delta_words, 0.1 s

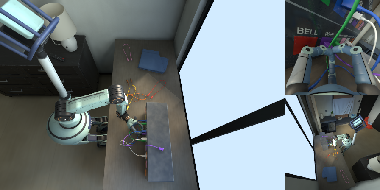R 46 1144 218, 69 -1 -72, -72 7 -69, 0, tips 0 -6 130, 9 2 135, -8 3 135. Base. Camera 1208, 4 89 45, 100 -5 0

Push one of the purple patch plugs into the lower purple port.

R left 1 near 1 tipaway 0 open 13t500508492i479490479m519490480
